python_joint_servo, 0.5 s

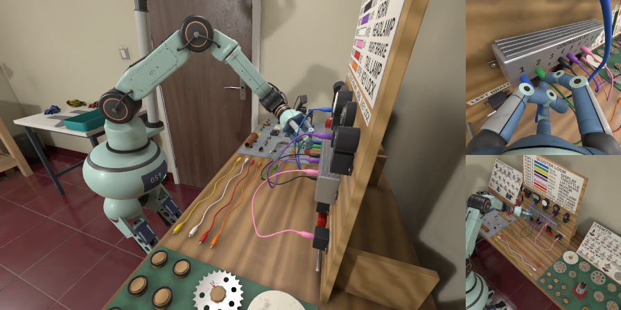R joints -27 42 89 -94 64 -114, 649 98 1009, 69 -63 -35, -72 -61 -33, 17, tips 0 29 102, 8 6 143, -9 7 143. Torso joints 268. Base. Camera 658 -554 1305, -35 80 -48, 92 38 -4
arm.servo_j([-0.473, 0.730, 1.559, -1.634, 1.119, -1.998])
arm.gripper.move(0.017)
arm.move_thumb(0.000, 0.029, 0.102)
arm.move_index(0.008, 0.006, 0.143)
arm.move_middle(-0.009, 0.007, 0.143)
torso.move(0.268)
base.move(0.000, 0.000, 0.000)

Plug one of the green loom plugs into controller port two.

arm.servo_j([-0.472, 0.713, 1.609, -1.662, 1.118, -1.955])
arm.gripper.move(0.016)
arm.move_thumb(0.000, 0.028, 0.101)
arm.move_index(-0.010, -0.004, 0.131)
arm.move_middle(0.009, -0.002, 0.132)
